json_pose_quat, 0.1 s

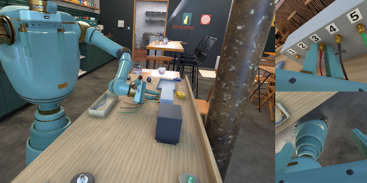R 385 -224 1161, 0 0 -100, 0 -100 0, 110. L 634 192 921, 78 58 -24, 21 -59 -78, 16. Base. Camera 947 -591 1255, -45 82 -35, 87 50 5
{"right": {"position": [0.385, -0.224, 1.161], "rotation": [0.001, 1.000, 0.000, 0.001], "gripper": 0.110}, "left": {"position": [0.634, 0.192, 0.921], "rotation": [0.438, -0.778, 0.112, -0.437], "gripper": 0.016}, "base": [0.000, 0.000, 0.000]}

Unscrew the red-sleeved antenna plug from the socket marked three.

{"left": {"position": [0.635, 0.191, 0.921], "rotation": [0.492, -0.755, 0.150, -0.406], "gripper": 0.011}}
